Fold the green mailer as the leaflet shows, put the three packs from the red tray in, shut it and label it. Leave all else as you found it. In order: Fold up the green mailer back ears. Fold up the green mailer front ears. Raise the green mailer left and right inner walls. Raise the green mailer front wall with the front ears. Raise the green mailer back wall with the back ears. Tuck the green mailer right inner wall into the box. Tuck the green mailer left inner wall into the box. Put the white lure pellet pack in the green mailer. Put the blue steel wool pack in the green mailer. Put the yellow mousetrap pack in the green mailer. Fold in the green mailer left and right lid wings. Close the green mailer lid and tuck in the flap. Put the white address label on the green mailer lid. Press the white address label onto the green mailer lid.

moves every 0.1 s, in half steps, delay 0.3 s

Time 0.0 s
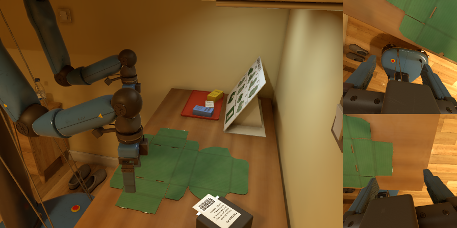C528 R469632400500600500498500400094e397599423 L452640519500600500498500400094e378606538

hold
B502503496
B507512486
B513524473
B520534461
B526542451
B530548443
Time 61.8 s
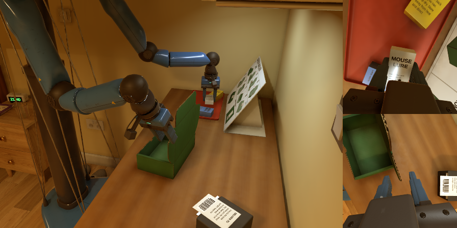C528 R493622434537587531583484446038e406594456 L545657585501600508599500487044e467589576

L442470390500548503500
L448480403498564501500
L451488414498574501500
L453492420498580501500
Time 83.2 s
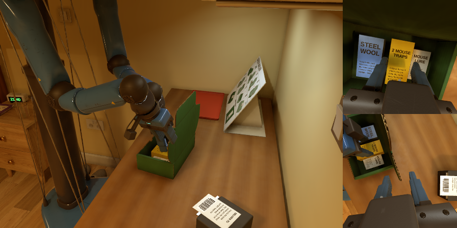C528 R493622434537587532583484446038e406594456 L492655475524597489459500409051e436597548

L555442597494566487500
L558446600494568487500
L556446601494568487500
L555446600494568487500
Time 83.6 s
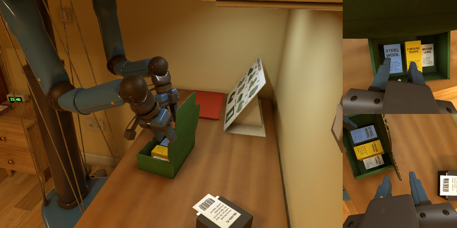C528 R493622434537587532583484446038e406594456 L499637489524595478432500427039e433600558

L558456569495570484500
L563470524495574484500
L561484489494570487500
L555494469496560488500
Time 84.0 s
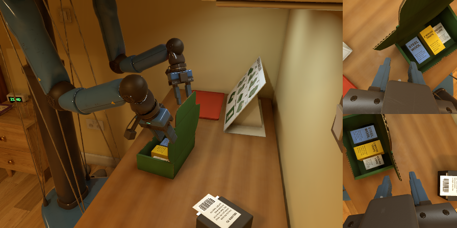C528 R493622434537587531583484446038e406594456 L511625510517591462405506470039e434601566

L534498472497540493500
L511498488497516497500
L500498500
hold
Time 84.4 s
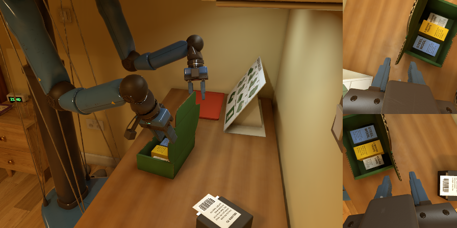C528 R493622434537587531583484446038e406594456 L524622507504588452403515519039e449597562

hold
hold
hold
L502502499
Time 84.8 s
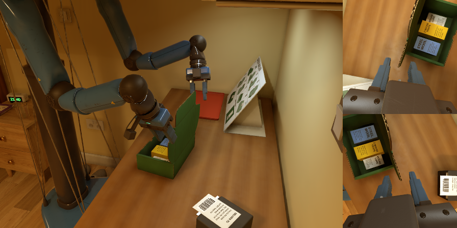C528 R493622434537587531583484446038e406594456 L524622507503587451404516522039e452596561

hold
hold
R503514507497492500500 L498514494500508497500
R510530515494484499500 L497530487502514496500
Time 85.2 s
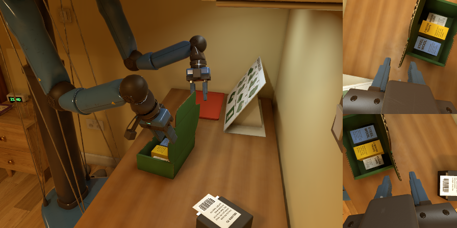C528 R493622434537587531583484446038e406594456 L524622506503587451404515522039e451596561

R512538518496484498500 L496538483502514496500
R511536517496488498500 L495536481500510497500
R507530515497492500500 L493530485502508499500
R503522513499494498500 L494522489502506499500
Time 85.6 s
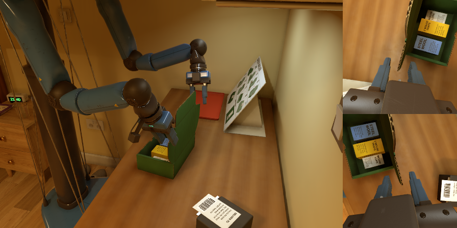C528 R495627436535588532586483453038e407594456 L524626504501588452406517529039e451596561

R501512507 L498512494
hold
R500500500
R500500500500500500494 L500498500500500500494
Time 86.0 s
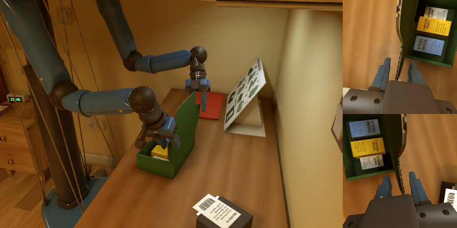C528 R496633439534588533589481458038e407594458 L523632501500588453408518534039e451596560

hold
hold
L498500501500500500494
hold
R498500501500500500494 L500500500500500500494
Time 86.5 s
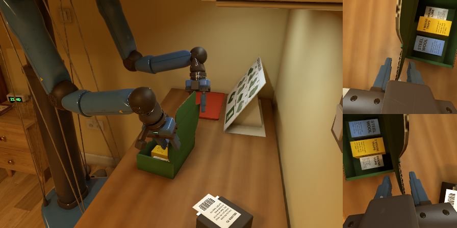C528 R496633439534588533589481459038e407594458 L523633501500588453408518534033e451596560

hold
R500500500500500500494 L500498500500500500494
hold
R500498500500500500494 L500500500500500500494
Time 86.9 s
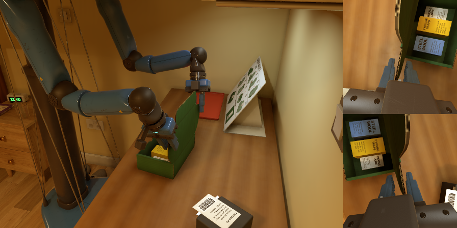C528 R496633439534588533589481459026e407594458 L523633501500588453408518534023e451596560

hold
R500498500500500500495 L500500500500500500497
R500500500
R500500500500500500497 L500500500499500498497
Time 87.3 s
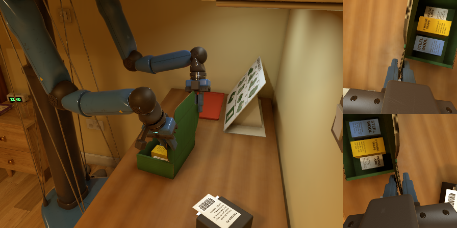C528 R496633439534588533589481459014e407594458 L523633501499588453408518534011e451596560

hold
hold
hold
hold
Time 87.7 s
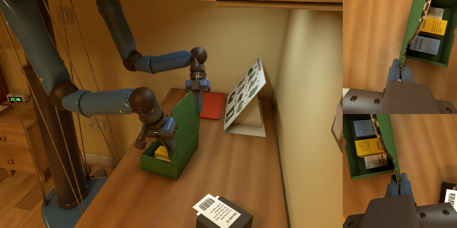C528 R496633440534588533589481459007e407594458 L523633501500588452408518534007e451596560

hold
hold
R497496500 L500498500
R496494501
L500498500
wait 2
